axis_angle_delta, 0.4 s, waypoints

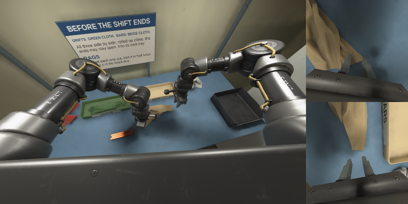R 478 -184 73, 0 0 -100, 98 19 0, 30. L 361 45 13, -1 0 -100, -97 24 1, 31. Base. Head -3 57. Camera 119 -4 670, 54 -3 -84, -5 -100 0

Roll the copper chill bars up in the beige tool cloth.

right position: 0.0 0.0 0.0
left position: 0.0 0.0 -0.2; rotation: 0.03 1.00 -0.04 0.6; gripper: 2.3
base: 0.0 0.0 0.0
